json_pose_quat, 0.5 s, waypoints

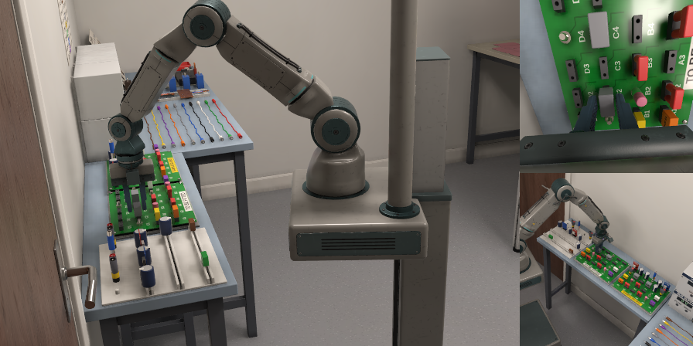R 585 -48 52, 0 0 -100, -95 -31 -1, 27. Base. Camera 104 1454 725, 9 -93 -36, -100 -7 -6
{"arm": {"position": [0.585, -0.048, 0.052], "rotation": [0.003, -0.810, 0.587, -0.001], "gripper": 0.027}, "base": [0.000, 0.000, 0.000]}

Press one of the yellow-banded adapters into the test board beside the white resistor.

{"arm": {"position": [0.591, -0.010, 0.109]}}
